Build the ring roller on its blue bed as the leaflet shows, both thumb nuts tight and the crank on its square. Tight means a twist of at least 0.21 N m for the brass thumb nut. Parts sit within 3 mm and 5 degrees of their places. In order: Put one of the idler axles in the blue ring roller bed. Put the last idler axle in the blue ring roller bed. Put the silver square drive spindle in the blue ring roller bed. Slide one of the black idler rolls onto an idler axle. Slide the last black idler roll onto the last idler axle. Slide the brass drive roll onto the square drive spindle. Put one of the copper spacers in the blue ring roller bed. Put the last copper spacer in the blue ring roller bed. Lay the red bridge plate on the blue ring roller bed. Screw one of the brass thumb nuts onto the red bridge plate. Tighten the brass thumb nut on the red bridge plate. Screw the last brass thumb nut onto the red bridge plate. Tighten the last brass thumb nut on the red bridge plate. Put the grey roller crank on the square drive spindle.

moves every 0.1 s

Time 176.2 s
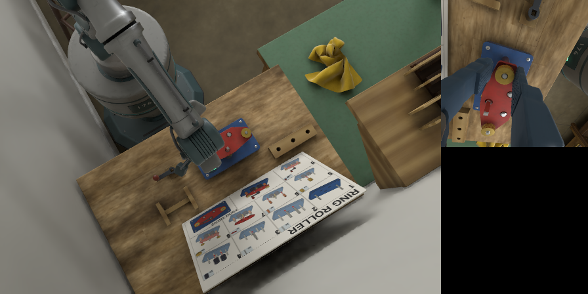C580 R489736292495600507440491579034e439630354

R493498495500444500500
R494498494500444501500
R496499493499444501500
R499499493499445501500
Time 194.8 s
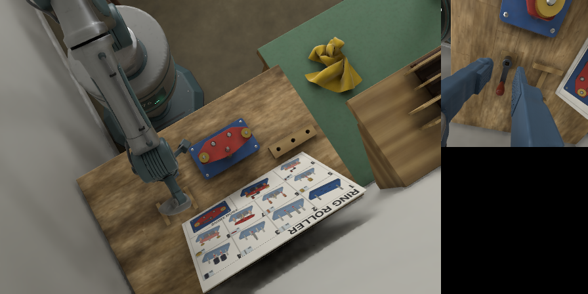C580 R469738278501600500550500413034e432629354

R500510501
R500521502
R500527502501499500500
R499527503
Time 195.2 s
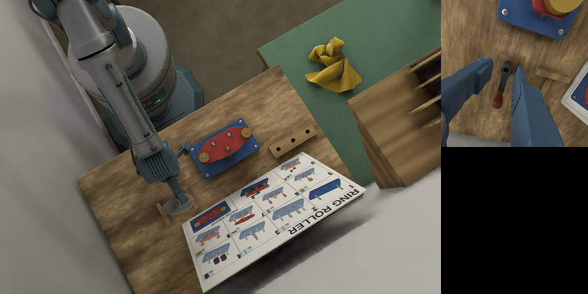C580 R469747278501600501551501414034e433630350

R498522503
R498516504
R499508502
hold
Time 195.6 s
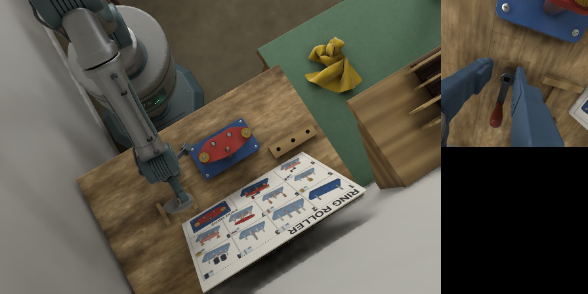C580 R469753279501600501551501414034e435631347

hold
R500499501499500500474
hold
hold
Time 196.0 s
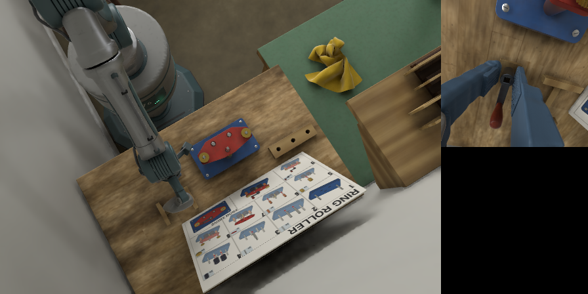C580 R469753279501600501551500414019e435631347

hold
hold
hold
R499490500
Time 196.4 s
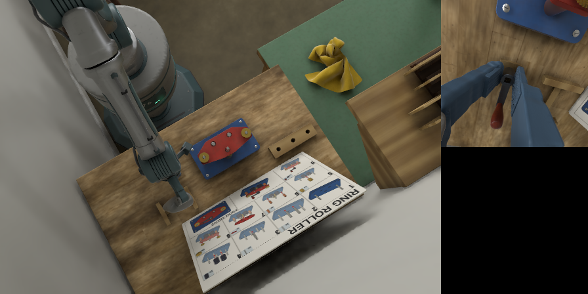C580 R469753279501600501551500414018e435631347

R499480500
R499471501
R500466501
R505458502
